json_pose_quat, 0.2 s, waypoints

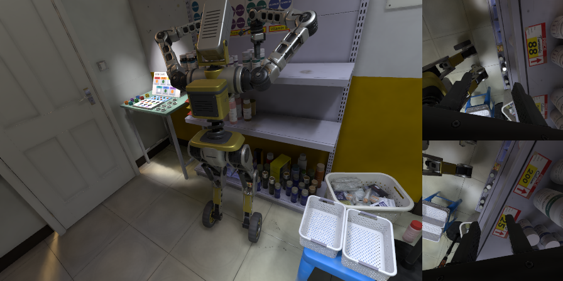R 343 -137 1202, 1 0 -100, 89 45 1, 39. L 340 134 1202, 0 0 -100, 82 -58 0, 62. Base. Camera -868 -440 1448, 73 43 -53, 41 -90 -15
{"right": {"position": [0.343, -0.137, 1.202], "rotation": [0.003, 0.523, 0.852, 0.003], "gripper": 0.039}, "left": {"position": [0.340, 0.134, 1.202], "rotation": [0.000, 0.889, 0.459, 0.000], "gripper": 0.062}, "base": [0.000, 0.000, 0.000]}

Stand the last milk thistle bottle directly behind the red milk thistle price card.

{"right": {"position": [0.341, -0.135, 1.201], "rotation": [-0.001, 0.524, 0.852, 0.002]}}
